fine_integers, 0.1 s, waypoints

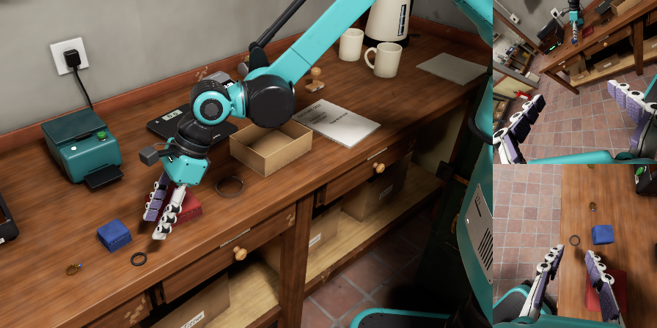R 730 72 84, 41 29 -86, 56 -83 -1, 45. L 237 432 242, 81 -36 -47, -56 -72 -40, 116. Camera 476 630 674, 11 -78 -62, -99 -12 -2
72973,7164,8365,-27536,-8469,-7429,4510,23697,43226,24229,-24051,11568,-16027,11599

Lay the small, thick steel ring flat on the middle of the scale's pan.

75689,9359,4659,-27785,-8728,-6968,4509,23633,43162,24290,-24026,11580,-16045,11600
